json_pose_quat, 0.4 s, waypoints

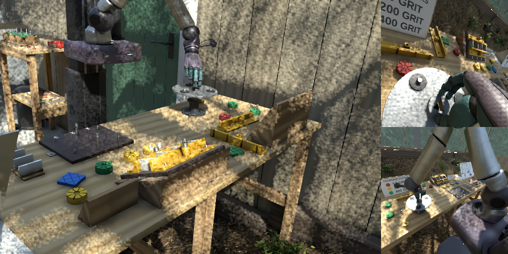R 456 226 129, 0 0 -100, 82 -57 0, 33, tips 13 23 124, 24 69 125, 5 72 125, -10 43 56, -22 42 51. Base. Camera 1491 -846 501, -65 67 -36, 70 72 7
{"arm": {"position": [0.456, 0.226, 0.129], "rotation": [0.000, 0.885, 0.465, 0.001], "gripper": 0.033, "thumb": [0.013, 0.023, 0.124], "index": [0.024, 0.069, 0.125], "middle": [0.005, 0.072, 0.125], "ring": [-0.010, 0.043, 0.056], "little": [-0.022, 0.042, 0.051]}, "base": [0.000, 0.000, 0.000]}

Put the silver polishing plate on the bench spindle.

{"arm": {"position": [0.457, 0.226, 0.128], "gripper": 0.018, "thumb": [0.019, 0.063, 0.108], "index": [0.021, 0.049, 0.119], "middle": [0.005, 0.051, 0.117], "ring": [-0.010, 0.043, 0.055], "little": [-0.021, 0.042, 0.051]}}
